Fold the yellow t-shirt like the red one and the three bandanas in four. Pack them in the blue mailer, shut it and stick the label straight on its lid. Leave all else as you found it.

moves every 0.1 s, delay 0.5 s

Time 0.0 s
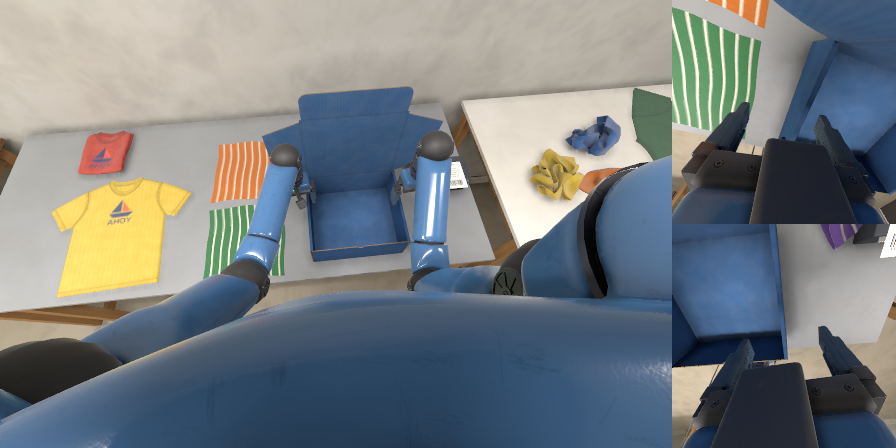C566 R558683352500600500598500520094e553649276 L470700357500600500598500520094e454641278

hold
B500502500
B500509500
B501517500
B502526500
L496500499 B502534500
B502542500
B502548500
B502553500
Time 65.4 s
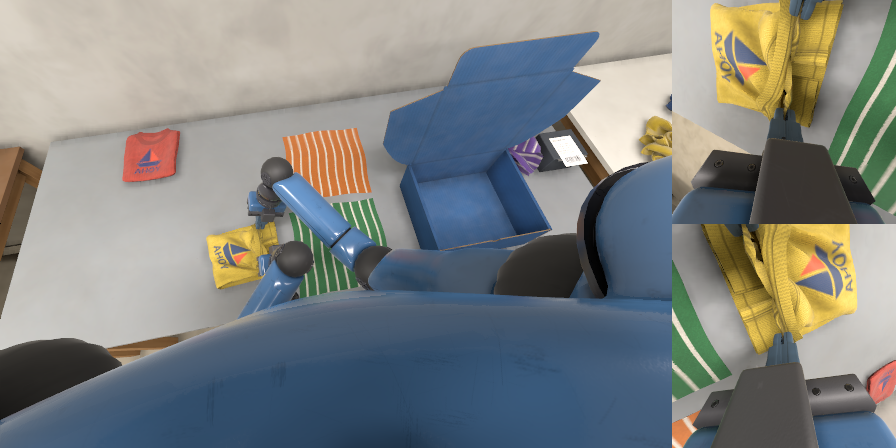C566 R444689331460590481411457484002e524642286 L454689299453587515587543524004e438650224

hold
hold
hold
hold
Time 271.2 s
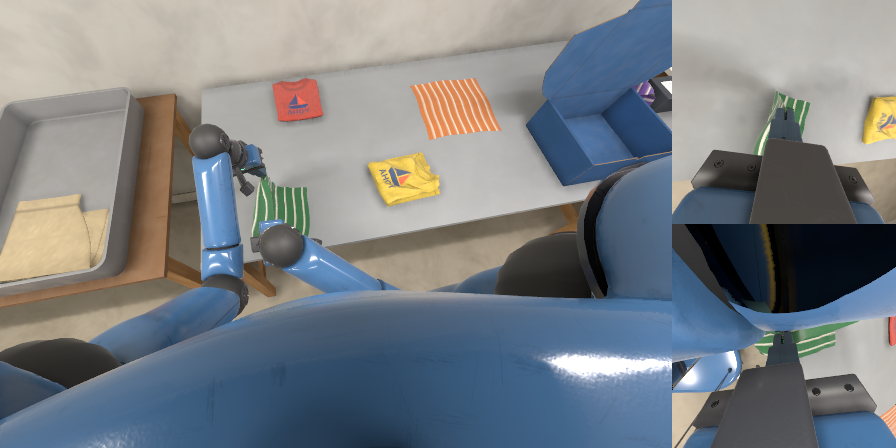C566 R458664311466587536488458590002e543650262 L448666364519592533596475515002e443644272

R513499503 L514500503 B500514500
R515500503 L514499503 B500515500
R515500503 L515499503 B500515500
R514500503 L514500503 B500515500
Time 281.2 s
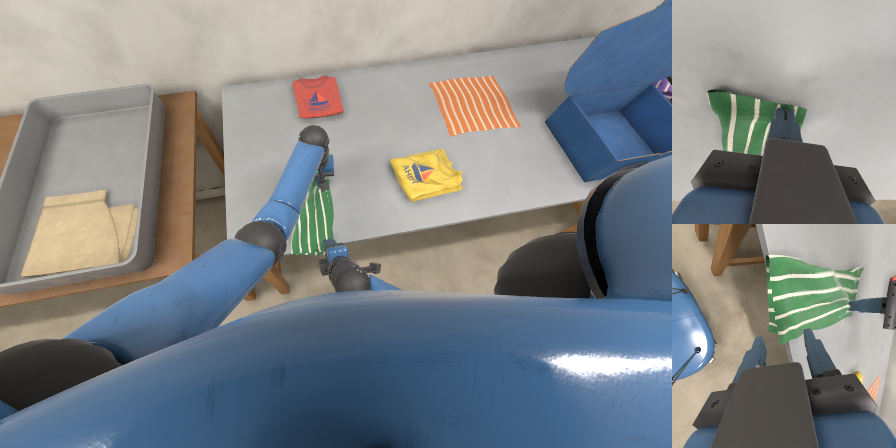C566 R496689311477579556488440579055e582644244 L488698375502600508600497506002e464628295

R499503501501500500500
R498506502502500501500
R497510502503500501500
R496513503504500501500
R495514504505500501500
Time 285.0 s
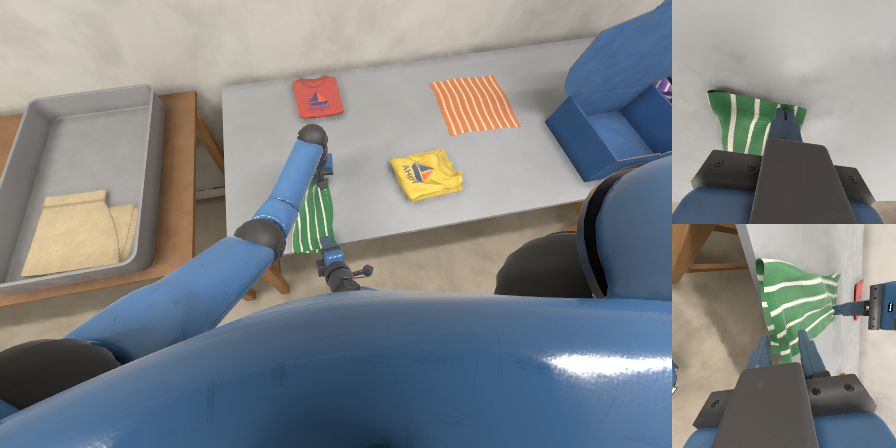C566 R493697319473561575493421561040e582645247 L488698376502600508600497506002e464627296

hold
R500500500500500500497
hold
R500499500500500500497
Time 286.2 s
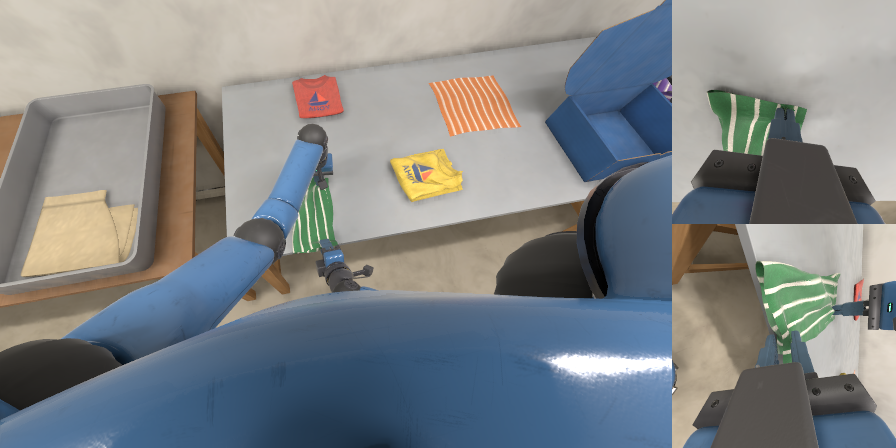C566 R493697319473561575493421561022e582645248 L488698376502600508600497506002e464627296

hold
R499500500500500500497
hold
R500500501500500500497
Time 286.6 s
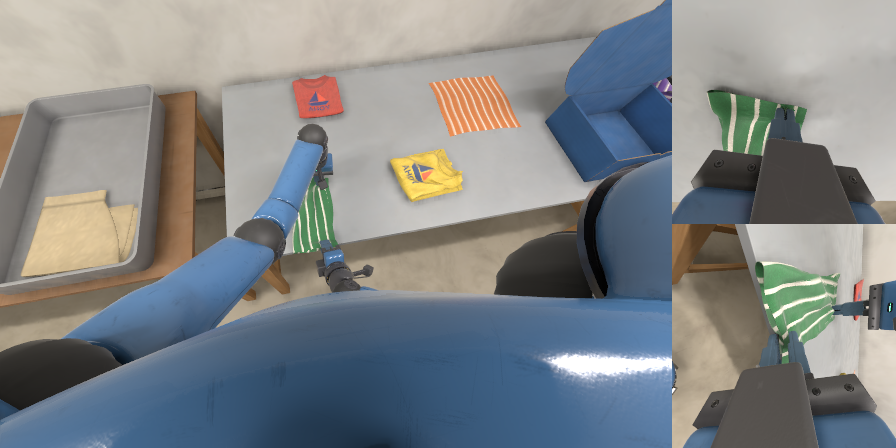C566 R493697319473561575493421561016e582645248 L488698376502600508600497506002e464627296

hold
R500500500500500500497
hold
hold
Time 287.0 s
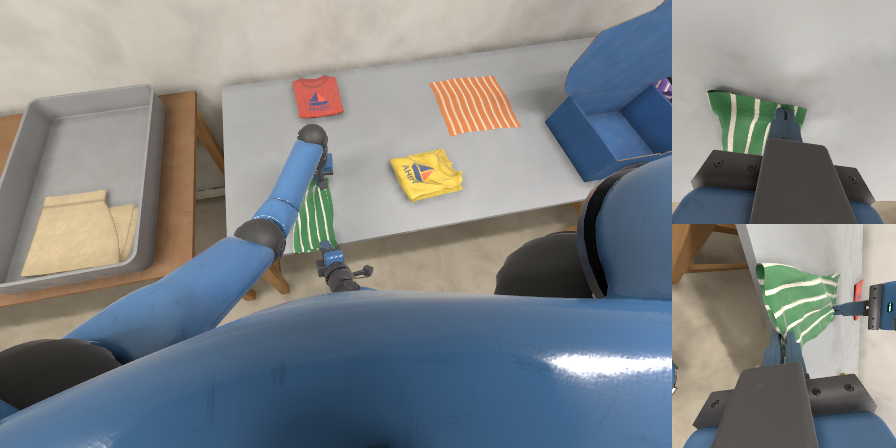C566 R493697319473561575493421561010e582645248 L488698376502600508600497506002e464627296

hold
hold
R500500500500500500508
hold
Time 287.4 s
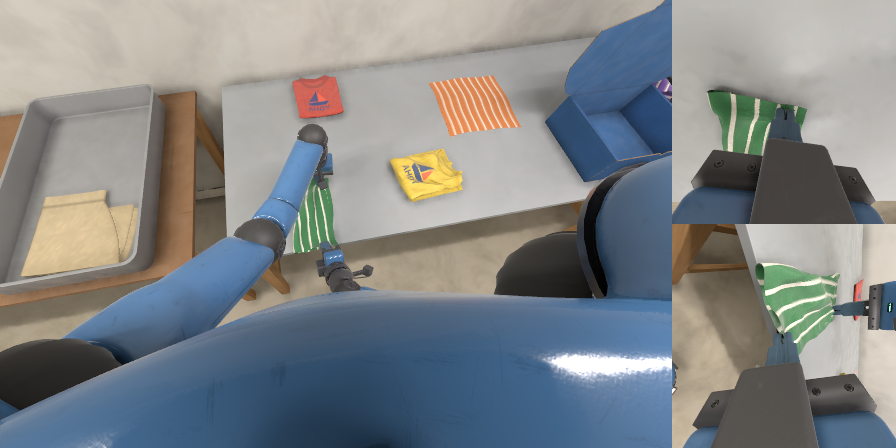C566 R493697319473561575493421561003e582645248 L488698376502600508600497506002e464627296

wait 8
R500500499499500500505 L498502499
R500499498498500499500 L496502498
R501499496498500499500 L494502496
R501499494497500500500 L493501494
R501500493497499499500 L493501494
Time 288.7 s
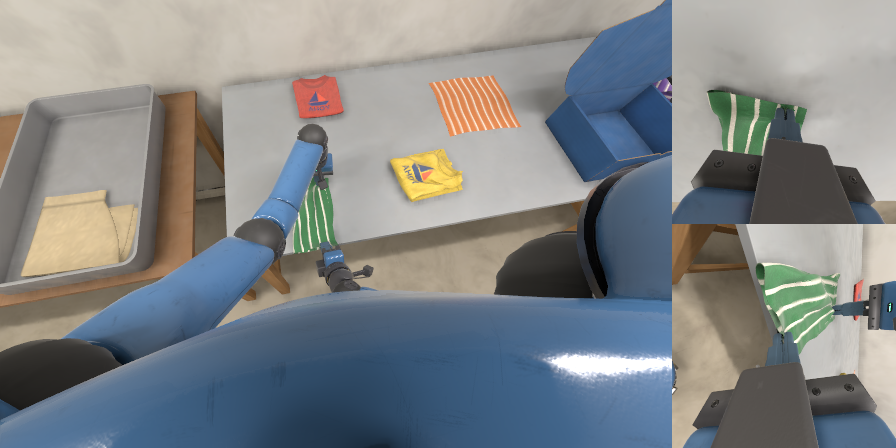C566 R493697319473560575493421561003e582645248 L488698376502600508600497506002e464627296

R501500493497499499500 L493502495
R501499495 L494502495
R501499496498500500500 L495501496
hold
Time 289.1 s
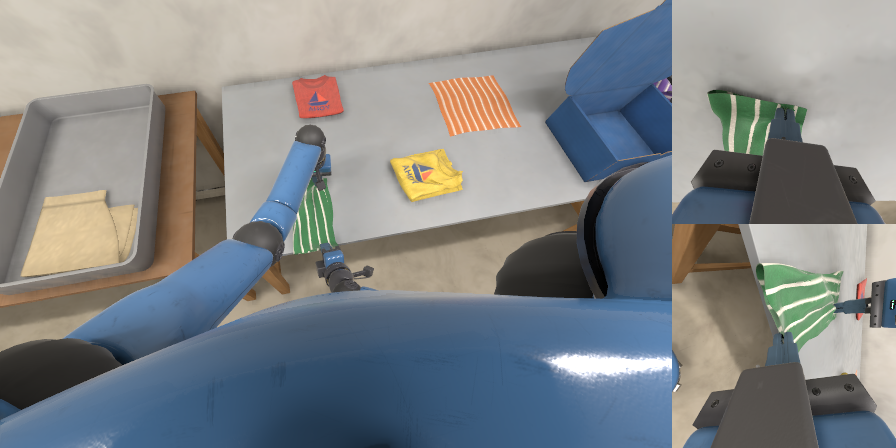C566 R493696318474562574493423563003e582645248 L486698375502600508600497506002e463628295

hold
hold
R500500500 L500501500500500500540
L500500500500500500540
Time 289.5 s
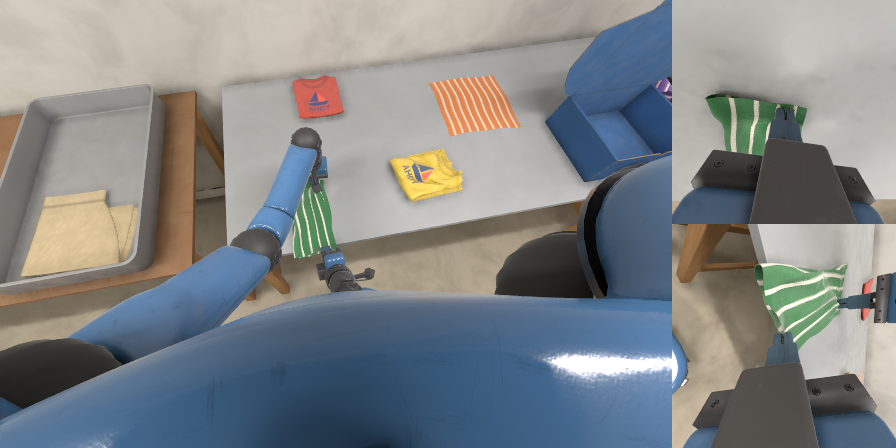C566 R493696315474565571491425566003e583645248 L484698373502600508600497506002e461631292

L500499499500500500540
L500499500500500500533
L500498500
L500496500
L500490499502503500500
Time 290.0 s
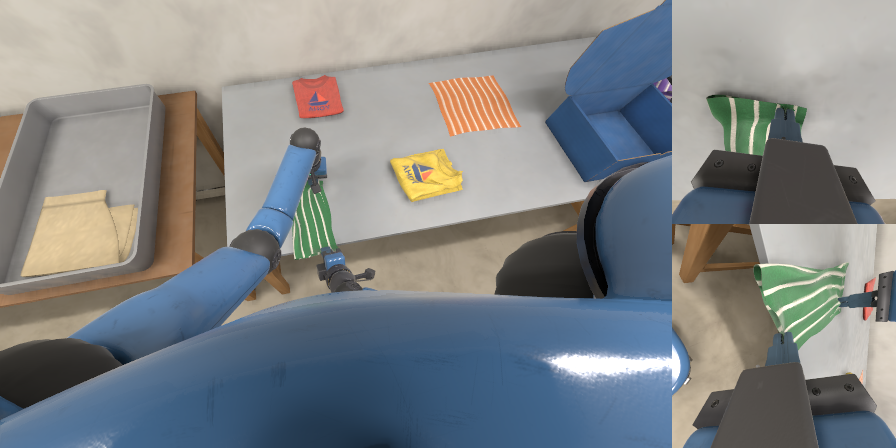C566 R494696314474566570491426567003e584645248 L483698373502600508600497506005e461631291

L500482498503506500500
L499477496504507500500
L497476493504509501500
L495481490505511502500
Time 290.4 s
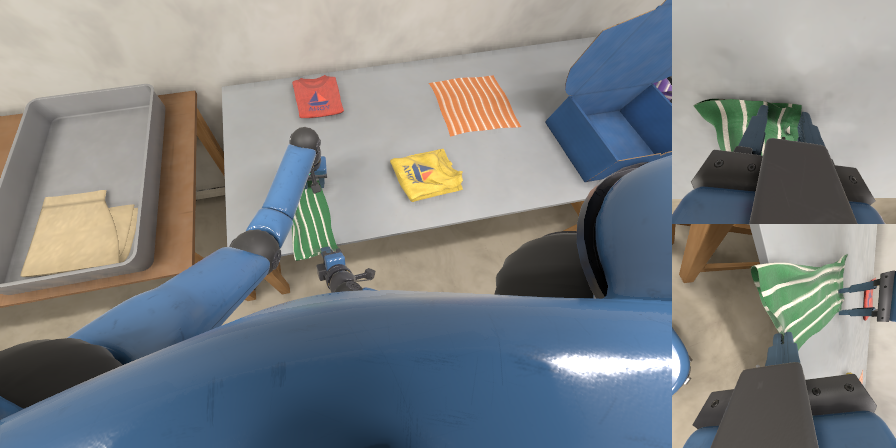C566 R494696314474566570491426567003e584644248 L483698373502600508600497506045e461631291

L493488489506513502500
L491493485507514503500
L488496482507513504500
L486497478506513504500
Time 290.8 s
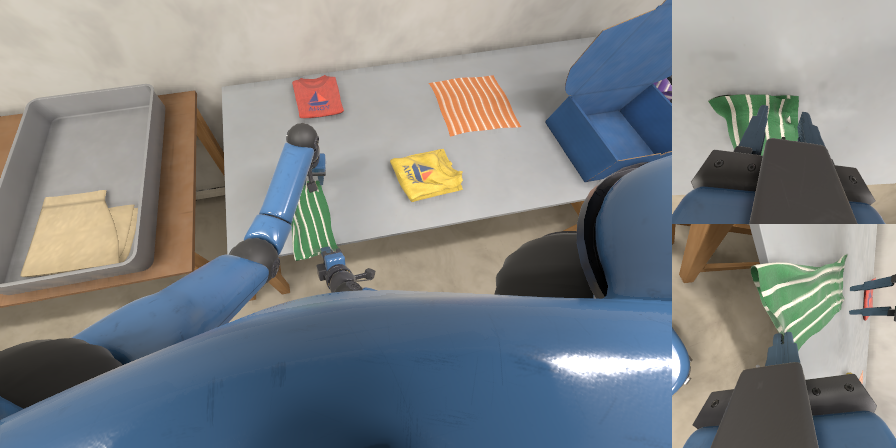C566 R494696314474566570491426567003e584644248 L483689371503599512600497497045e460634288

L484497475506513504500
L484497473506513504500
L485498472505512504500
L486498472505511503500
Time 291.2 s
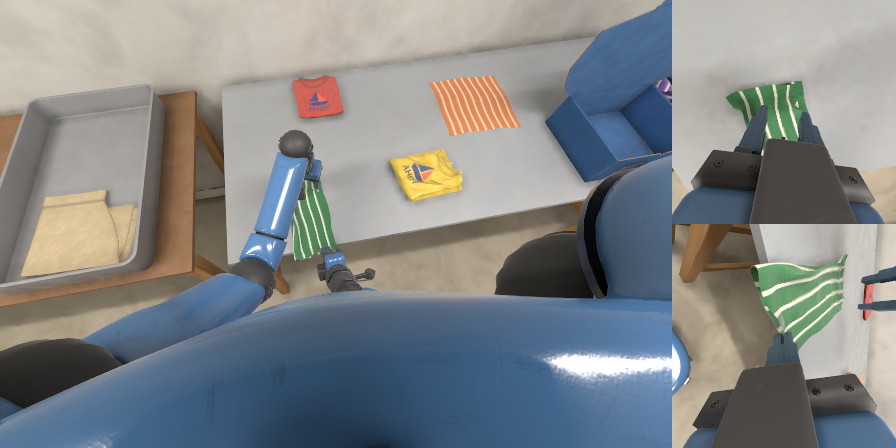C566 R494696314474566570491426567003e584644248 L479684365502598522597503477045e458640278

L487498472506512503500
L488498471506513504500
L491498471506513504500
L495499474506512505500
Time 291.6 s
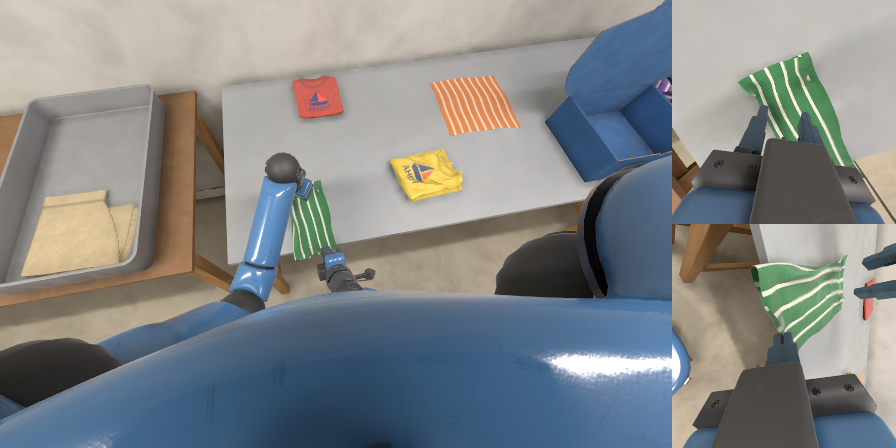C566 R494696314474566570491426567003e584644248 L473683354502595530590511459045e453647264

L498500476506512506500
L500501477506512507500
L501502478506511508500
L502504479506511509500
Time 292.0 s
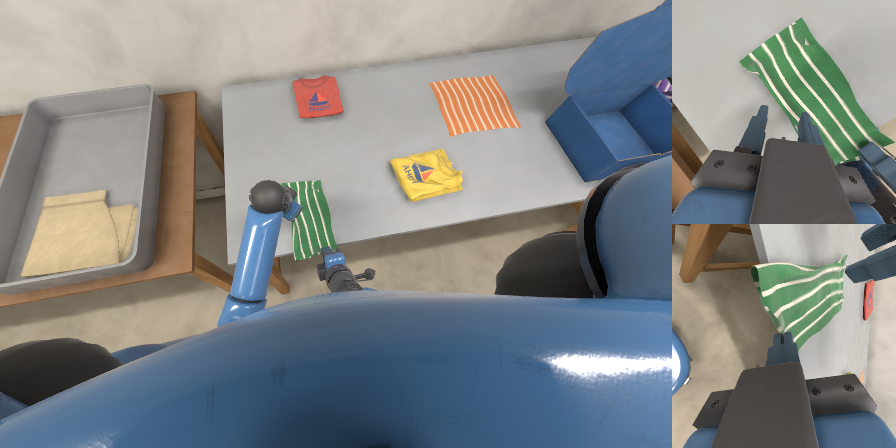C566 R494696314474566570491426567003e584644248 L467682342503592538580520444045e449650247

L502505479506511509500
L502506479506511509500
L502507479507511509500
L503509479507510509500
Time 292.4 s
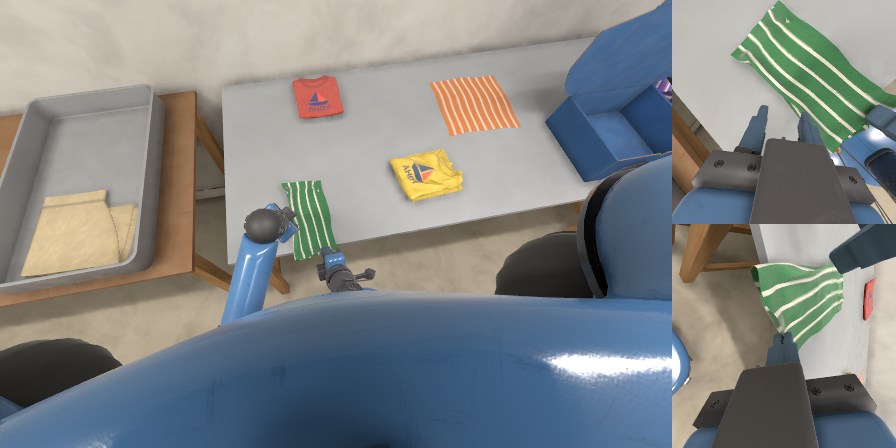C566 R494696314474566570491426567003e584644248 L466682331502589546566533433045e445651231

L504510479506510509500
L504510481506510508500
L504509483505509507500
L504508486504508506500
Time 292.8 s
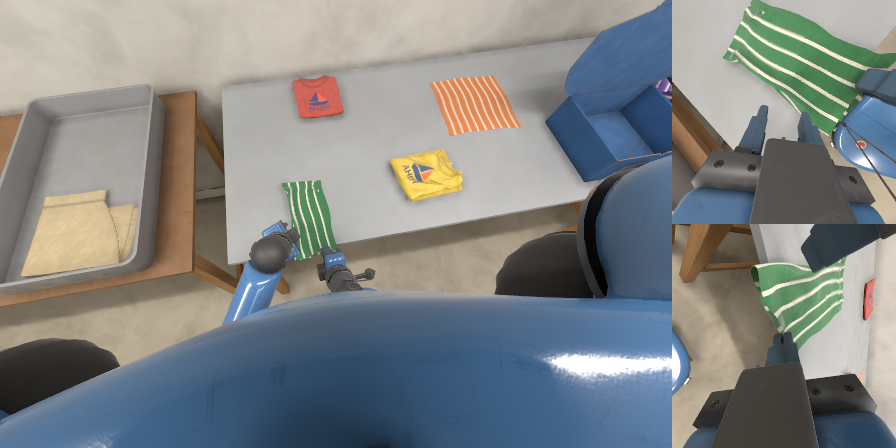C566 R494696314474566570491426567003e584644248 L467684322499584554548548427045e439649218

L503507489503506505500
L502505493502504503500
L501502496501502502500
L501501498
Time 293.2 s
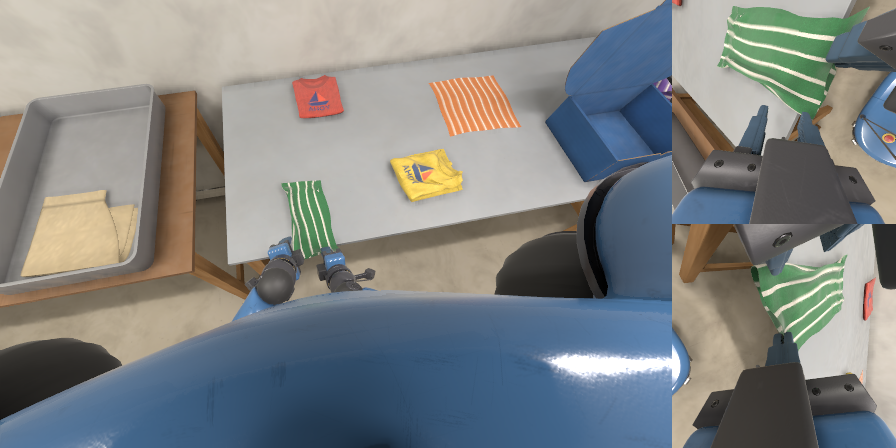C566 R494696314474566570491426567003e584644248 L469688313497578563530560426045e429645209

hold
hold
hold
L500502500501500500500
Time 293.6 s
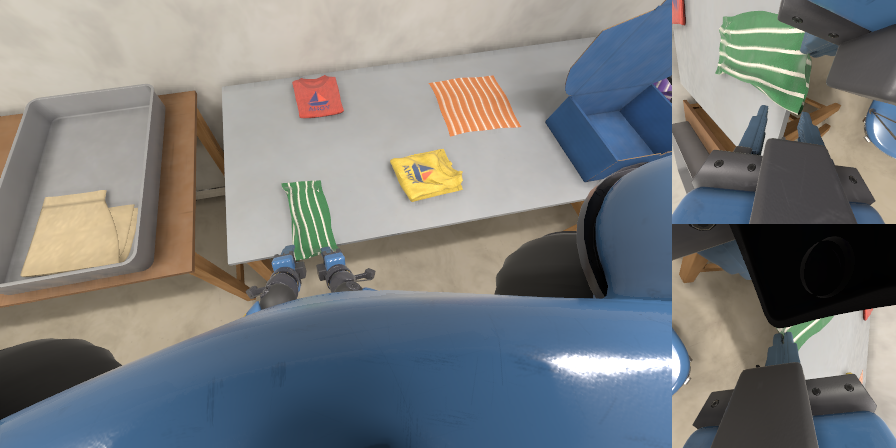C566 R494696314474566570491426567003e584644248 L470691309497575566520565427045e423643207

L501505500502500500500
L501508500503500501500
L501510501504500501500
L501511503506500501500
L500509505508500501500
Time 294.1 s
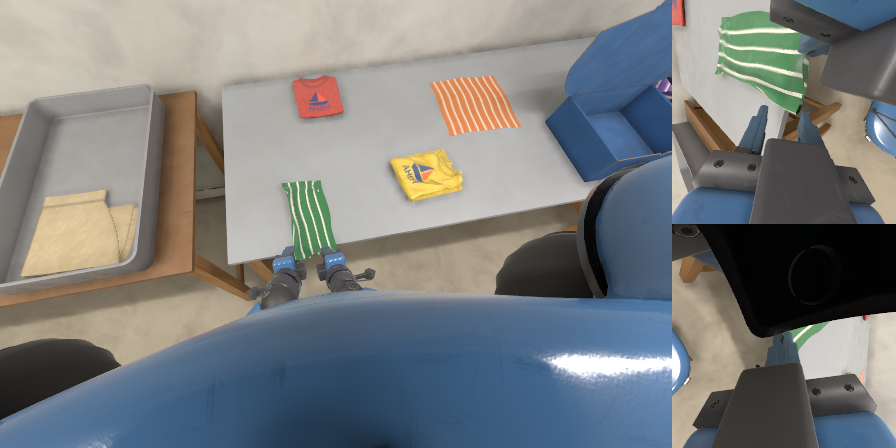C566 R494696314474566570491426567003e584644248 L470691308497575566519565427045e422642207

L500505506508500501500
L499502505505500501500
hold
L500500501501500500500
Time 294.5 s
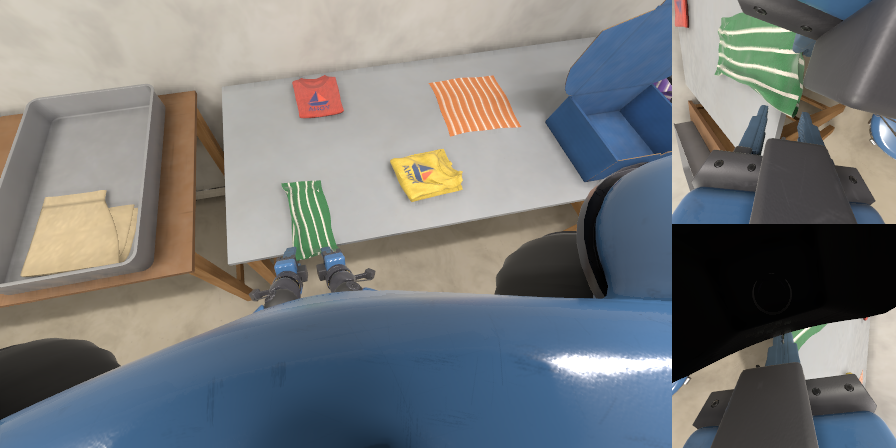C566 R494696314474566570491426567003e584644248 L471694308496572569519568429045e421642208

hold
hold
L499500500500500500497
L499500500500500500496
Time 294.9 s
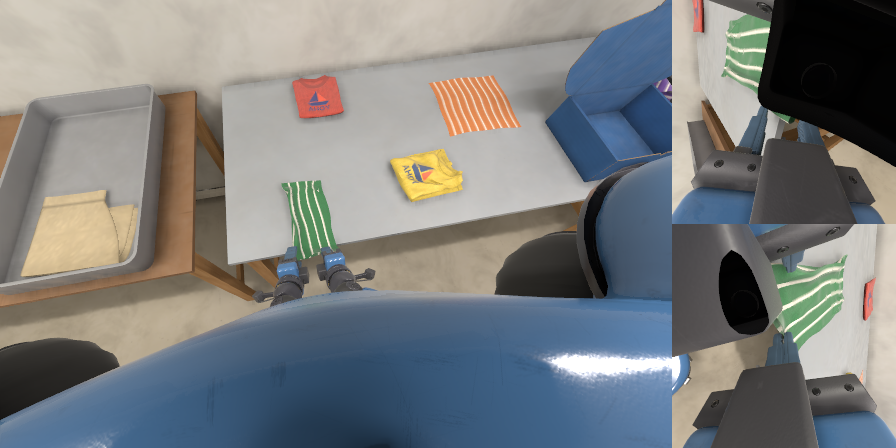C566 R494696314474566570491426567003e584644248 L470697311495564576518576437045e420642209

hold
hold
L500499500500500500497
hold
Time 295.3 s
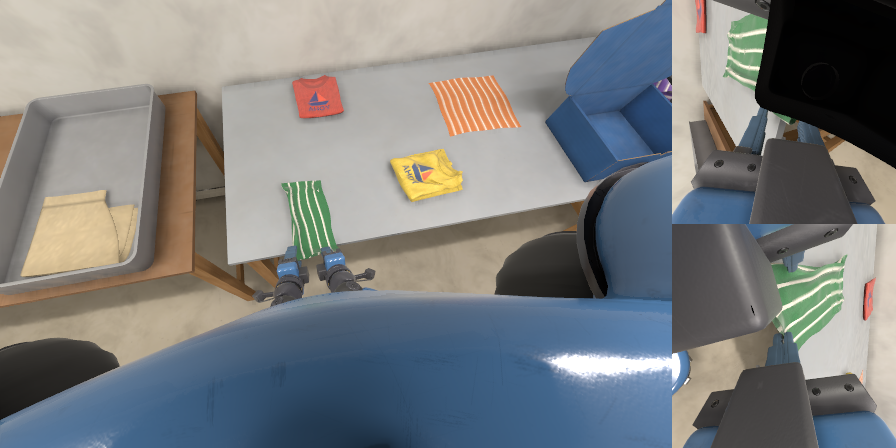C566 R494696314474566570491426567003e584644248 L470697311495564577518577438045e420642209

L500500500500499500497
hold
L501500500500500500497
hold
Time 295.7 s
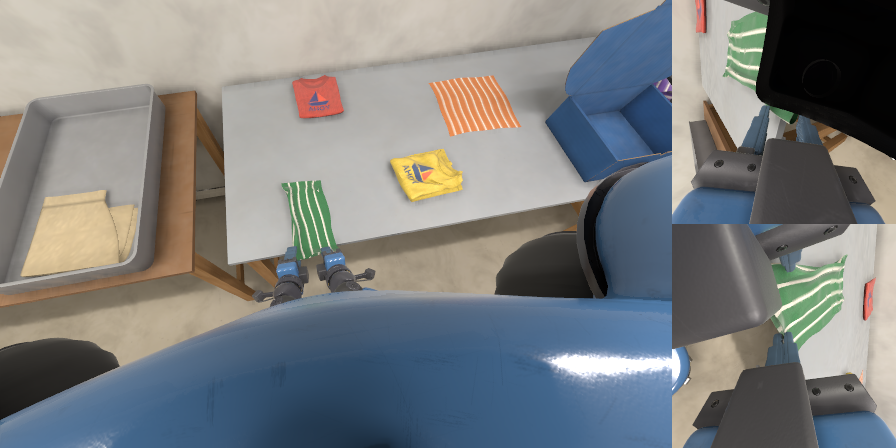C566 R494696314474566570491426567003e584644248 L470697311495564577517577438041e420642209

L500500500500500500497
hold
L500500500500500500497
hold
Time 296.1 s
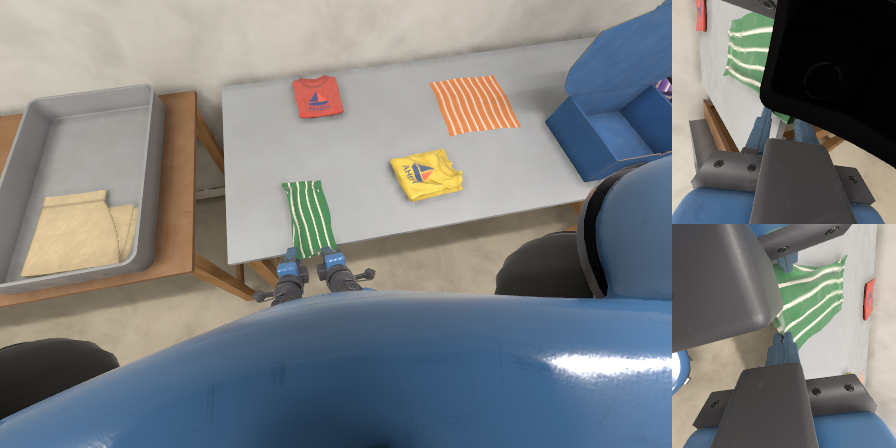C566 R494696314474566570491426567003e584644248 L470697311494563577518577438032e420643209

L500499500500500500497
hold
L500500499500500500497
hold
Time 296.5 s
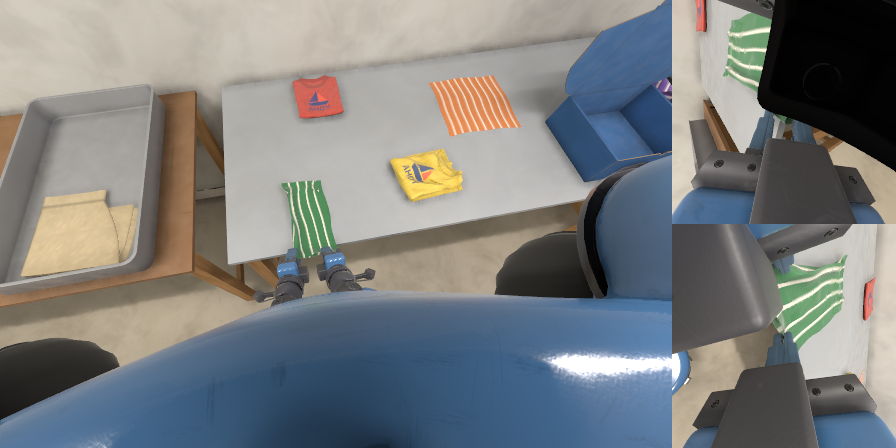C566 R494696314474566570491426567003e584644248 L470697311494564577518577438026e420643209

L500500500500500500497
hold
L500500500500500500497
hold
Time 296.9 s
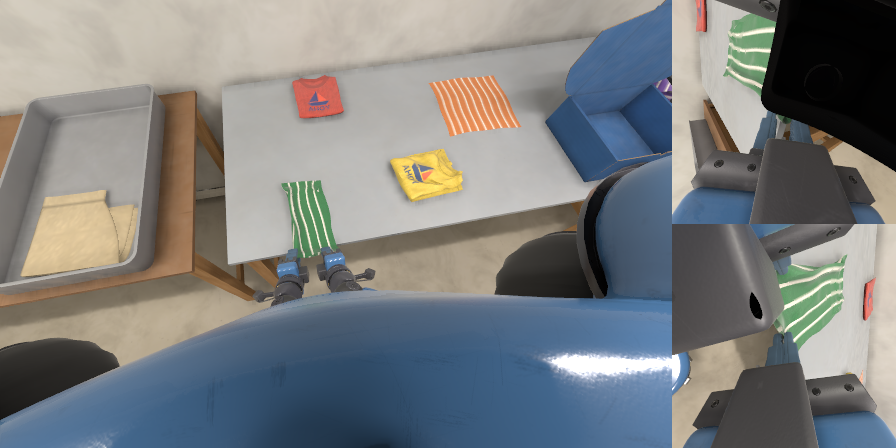C566 R494696314474566570491426567003e584644248 L470697311494564577518577438020e420643209

L500500500500500500497
hold
L500499500500500500497
hold
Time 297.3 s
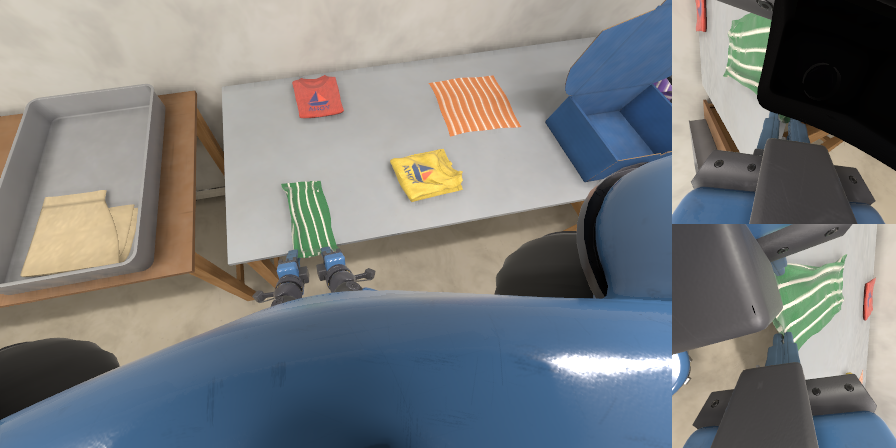C566 R494696314474566570491426567003e584644248 L470697311494564577518577438014e420643209

L500500500500500500497
hold
hold
hold
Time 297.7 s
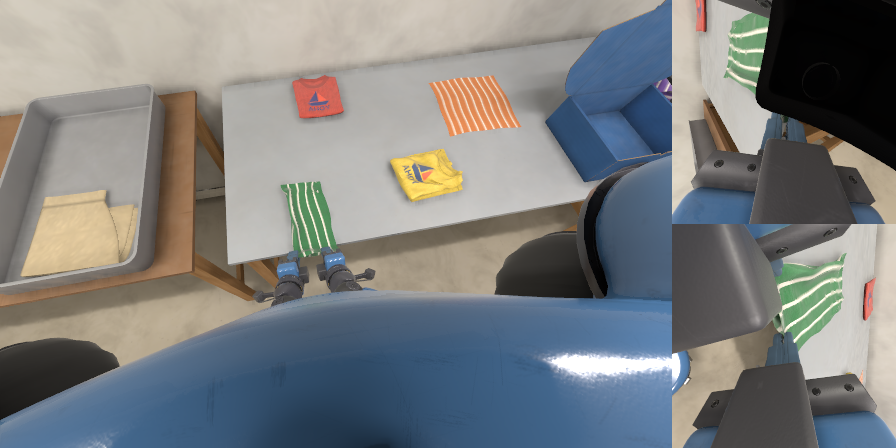C566 R494696314474566570491426567003e584644248 L470697311494564577518577438006e420643209

hold
L500500500500501500508
hold
hold
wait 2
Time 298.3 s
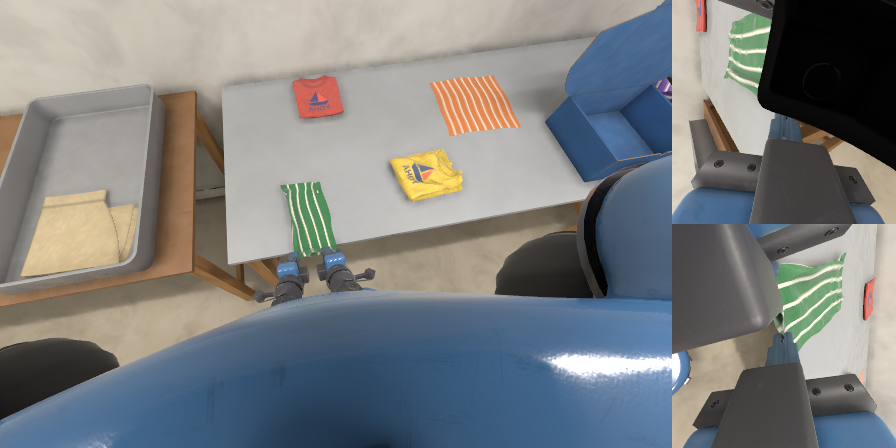C566 R494696314474566570491426567003e584644248 L470697311494563577518577438003e420643209

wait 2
R500498500 L500498500499499500505
R500496500499500499500 L500496500
R500493501497500499500 L500493501498500500500
R500489501496500499500 L500491501496501499500
R500486502495500499500 L499487502494501499500
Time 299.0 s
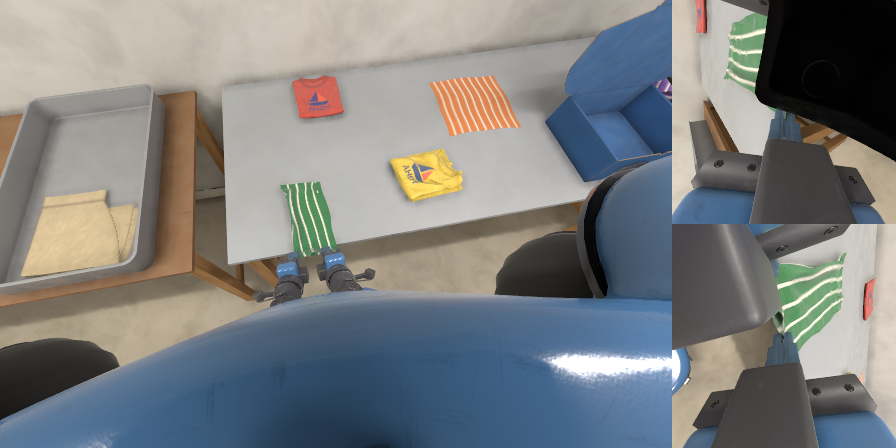C566 R494696314474566570491426567003e584644248 L470697311495563577518577438003e420642209

R499483504494500499500 L499483504494500499500
R498481507493499498500 L499482507493500499500
R498481510492499498500 L498481510492500499500
R497482512492500498500 L497481512492500498500
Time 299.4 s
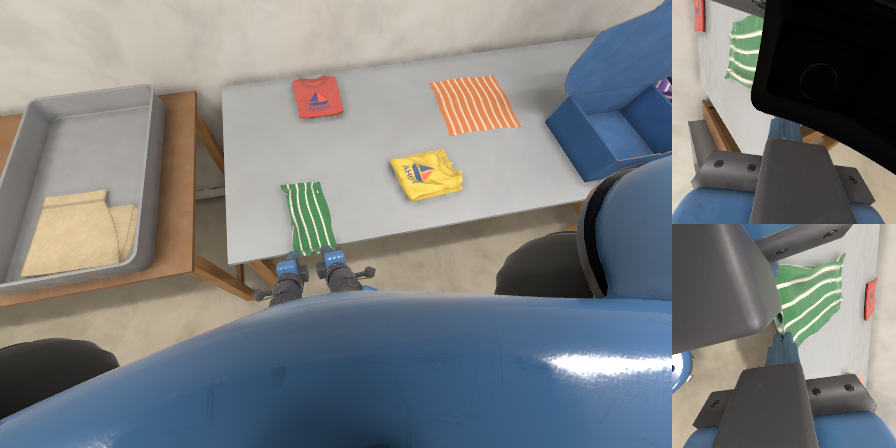C566 R494694314474568568491428569003e583645247 L470695311495566575518575436003e420643209

R497483514492500498500 L497483513492500498500
R497484515492500498500 L497484515492501499500
R497486517493500498500 L497485517492501499500
R496487518493500499500 L497486518492500498500
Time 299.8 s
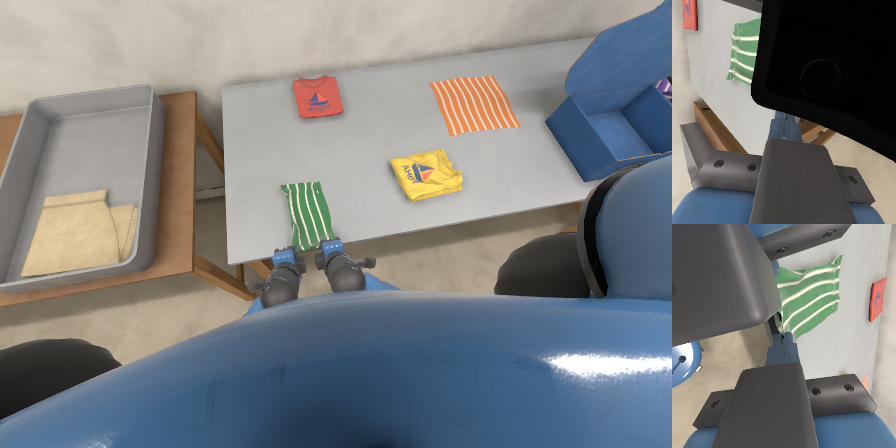C566 R493686317475575561488435575003e580646245 L470688314497573568519568429003e425643208

R496488519493500499500 L496488518492500498500
R496490520493500498500 L496490519492500499500
R495492520493499498500 L496492520493500499500
R495493520493499498500 L496493520493500499500
